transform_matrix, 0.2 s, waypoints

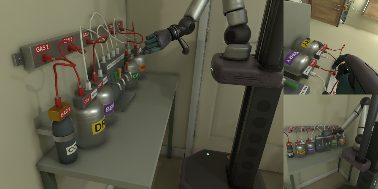R 461 211 302, 91 12 -39, -12 99 2, 41, tips 15 8 117, 15 85 118, 6 43 74, -10 40 66, -22 39 60. Base. Camera 250 1084 508, 22 -88 -41, -97 -24 0
matrix: -0.393 -0.122 0.912 0.461 -0.032 0.992 0.119 0.211 -0.919 0.018 -0.394 0.302; gripper: 0.041; thumb: 0.015 0.008 0.117; index: 0.015 0.085 0.118; middle: 0.006 0.043 0.074; ring: -0.010 0.040 0.066; little: -0.022 0.039 0.060
base: 0.000 0.000 0.000

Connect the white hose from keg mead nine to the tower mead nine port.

done
